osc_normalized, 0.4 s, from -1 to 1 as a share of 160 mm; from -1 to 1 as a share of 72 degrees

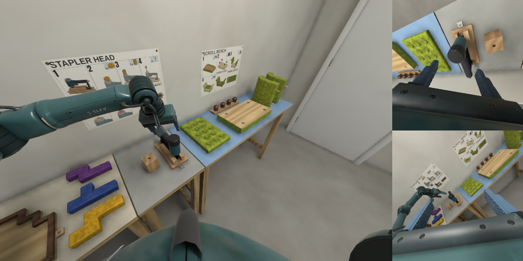R 171 -354 515, 88 37 -30, 23 -88 -41, 110. L 521 93 259, 37 -10 -92, -5 99 -13, 80. Base. Head -3 40. Camera 114 -4 590, 77 -4 -64, -5 -100 0

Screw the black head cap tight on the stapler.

[0.000, 0.000, 0.000, 0.000, 0.000, 0.000, -1.00, -0.060, 0.019, 0.027, -0.013, -0.042, 0.002, -0.45, 0.000, 0.000, 0.000, 0.000, 0.000]
